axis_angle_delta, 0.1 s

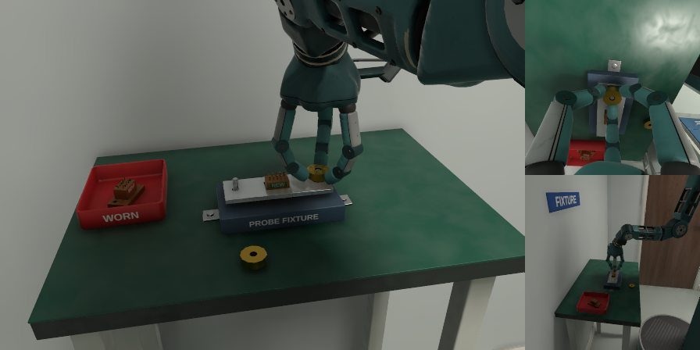R 387 255 58, 0 0 -100, -99 -11 0, 25, tips 0 -21 153, 18 10 153, -18 10 152. Base. Camera -102 129 326, 81 34 -48, 37 -93 -4

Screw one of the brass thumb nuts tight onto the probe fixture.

position: 0.0 0.0 0.0; rotation: 0.00 0.00 -1.00 27.0; gripper: 0.8; thumb: 0.0 1.6 -0.9; index: -2.1 -1.2 -1.4; middle: 2.0 -1.2 -1.4
base: 0.0 0.0 0.0
